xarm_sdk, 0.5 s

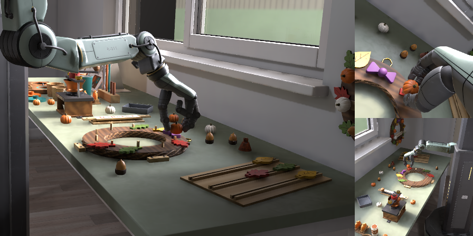R 134 486 74, 0 0 -100, 51 86 0, 31, tips 20 30 149, 31 80 149, 8 80 150, -13 52 68. Base. Camera 1035 -559 380, -64 74 -20, 75 66 5
arm.set_servo_cartesian([133.7, 486.1, 73.8, 179.9, 0.3, 149.6])
arm.set_gripper_position(230)
arm.move_thumb(19.9, 29.8, 148.7)
arm.move_index(30.5, 80.2, 149.4)
arm.move_middle(7.8, 79.9, 149.7)
arm.move_ring(-13.4, 52.1, 67.6)
base.move(0.0, 0.0, 0.0)

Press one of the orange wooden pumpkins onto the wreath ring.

arm.set_servo_cartesian([132.6, 485.7, 60.8, 180.0, 0.2, 149.6])
arm.set_gripper_position(121)
arm.move_thumb(20.9, 47.6, 144.7)
arm.move_index(29.6, 73.9, 147.8)
arm.move_middle(7.5, 70.2, 146.0)
arm.move_ring(-13.3, 51.4, 67.6)
base.move(0.1, 0.0, 0.0)
